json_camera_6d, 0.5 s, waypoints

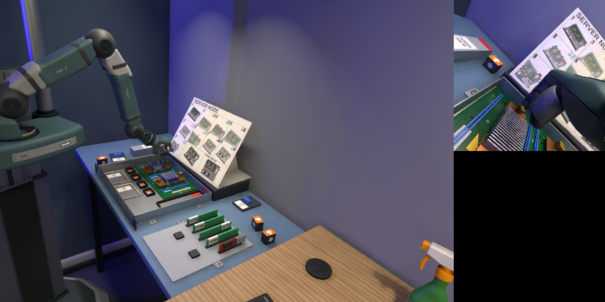R -289 27 1457, 11 82 56, 73 -45 52, 0, tips 21 44 80, 18 45 124, 6 44 75. Base. Camera 1548, 9 -91 -40
{"arm": {"position": [-0.289, 0.027, 1.457], "rotation": [-0.678, -0.348, 0.647, 0.727, -0.448, 0.520], "gripper": 0.000, "thumb": [0.021, 0.044, 0.080], "index": [0.018, 0.045, 0.124], "middle": [0.006, 0.044, 0.075]}, "base": [0.000, 0.000, 0.000]}

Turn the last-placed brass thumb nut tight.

{"arm": {"position": [-0.285, 0.044, 1.466], "rotation": [-0.673, -0.351, 0.651, 0.732, -0.441, 0.519], "gripper": 0.000, "thumb": [0.021, 0.045, 0.080], "index": [0.018, 0.047, 0.124], "middle": [0.006, 0.044, 0.075]}, "base": [0.000, 0.000, 0.002]}
